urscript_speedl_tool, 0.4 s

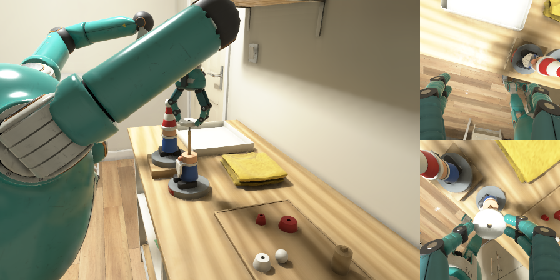R -53 262 864, -2 100 0, 93 2 -37, 49, tips 0 -35 145, 12 31 146, -12 31 146. L -232 237 1146, 0 100 0, 52 0 -86, 126, tips 0 75 145, 12 -74 147, -12 -74 147. Base. Camera 499, 1 35 93, 100 -3 0

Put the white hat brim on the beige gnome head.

speedl(in_tool([0.006, 0.002, 0.037, 0.00, 0.00, 0.00]), a=5) # right
rq_move(186) # right
set_thumb([0.000, 0.000, 0.000]) # right
set_index([0.000, 0.000, 0.000]) # right
set_middle([0.000, 0.000, 0.000]) # right
speedl(in_tool([0.000, 0.000, 0.000, 0.00, 0.00, 0.00]), a=5) # left
rq_move(0) # left
set_thumb([0.000, 0.000, 0.000]) # left
set_index([0.000, 0.000, 0.000]) # left
set_middle([0.000, 0.000, 0.000]) # left
set_base([0.000, 0.000, 0.000])
